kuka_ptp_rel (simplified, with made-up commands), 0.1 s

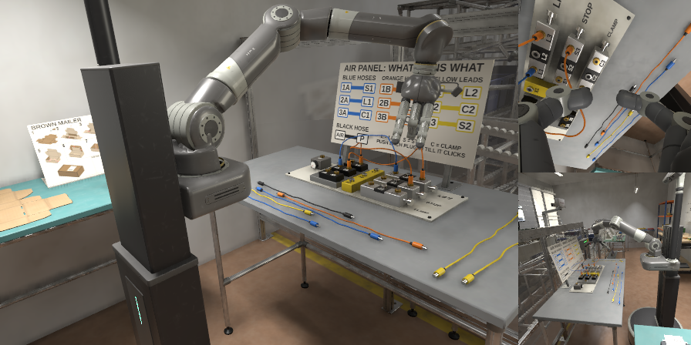R joints -9 54 -64 75 -100 -103 -44, 623 -254 232, -8 9 -99, -92 -40 3, 27, tips 0 -26 158, 30 124 157, 0 24 161, -30 125 157. Torso joints 809. Base. Camera -376 -801 521, 58 75 -32, 77 -63 -8

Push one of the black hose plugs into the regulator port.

PTP_REL {A1 -4.22, A2 -1.27, A3 -3.04, A4 5.47, A5 -0.71, A6 2.03, A7 -1.43}
GRIP(27.4)
